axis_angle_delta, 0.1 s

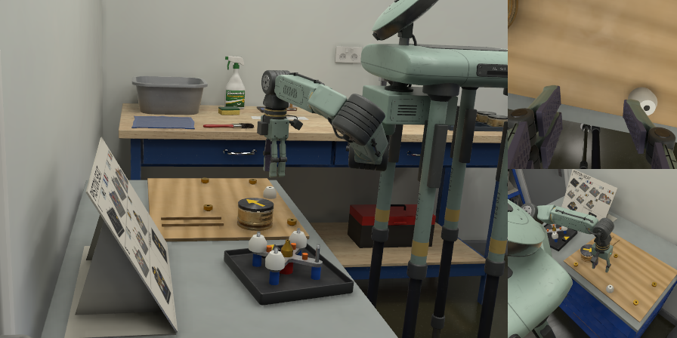R 497 -41 972, 0 0 -100, 22 -98 0, 56. Base. Camera 874 1636 1415, -18 -95 -25, -98 18 5

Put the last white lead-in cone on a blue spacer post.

position: -1.1 -5.4 -0.9; rotation: -0.31 0.32 -0.89 1.1
base: 0.0 0.0 0.0
